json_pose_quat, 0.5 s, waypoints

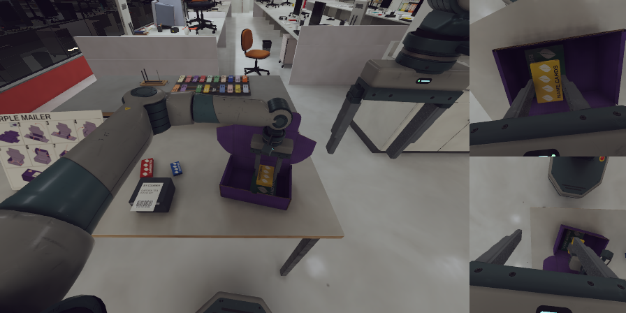R 443 -228 1133, 0 0 -100, 0 100 0, 114. L 571 -56 870, -1 0 -100, 11 99 0, 57. Base. Head 7 44. Camera 138 8 1381, 71 9 -70, 12 -99 0
{"right": {"position": [0.443, -0.228, 1.133], "rotation": [0.001, 0.000, 1.000, -0.001], "gripper": 0.114}, "left": {"position": [0.571, -0.056, 0.870], "rotation": [0.003, -0.057, -0.998, -0.002], "gripper": 0.057}, "base": [0.000, 0.000, 0.000], "head": [0.123, 0.774]}

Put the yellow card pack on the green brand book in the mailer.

{"right": {"position": [0.442, -0.228, 1.134]}, "left": {"position": [0.571, -0.058, 0.810], "rotation": [-0.001, -0.056, -0.998, 0.001], "gripper": 0.048}, "base": [0.000, 0.000, -0.001], "head": [0.126, 0.775]}
